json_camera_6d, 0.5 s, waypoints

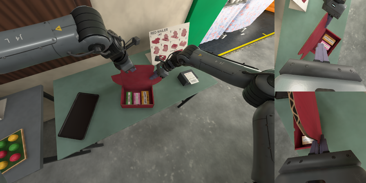R 101 -102 668, -62 38 69, -2 -88 47, 7. L -24 -121 503, 33 15 93, 45 84 -30, 0. Base. Head 0 62. Camera 733, 0 -47 -88
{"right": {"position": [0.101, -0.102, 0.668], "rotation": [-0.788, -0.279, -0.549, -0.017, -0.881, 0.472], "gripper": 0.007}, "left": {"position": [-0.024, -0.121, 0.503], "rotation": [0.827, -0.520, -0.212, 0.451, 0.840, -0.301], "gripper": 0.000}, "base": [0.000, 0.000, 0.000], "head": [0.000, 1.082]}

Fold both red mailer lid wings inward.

{"right": {"position": [0.101, -0.101, 0.669], "rotation": [-0.789, -0.279, -0.548, -0.017, -0.881, 0.473], "gripper": 0.000}, "left": {"position": [0.030, -0.184, 0.531], "rotation": [0.867, -0.227, -0.444, 0.137, 0.965, -0.225], "gripper": 0.000}, "base": [0.000, 0.000, 0.000], "head": [-0.001, 1.082]}
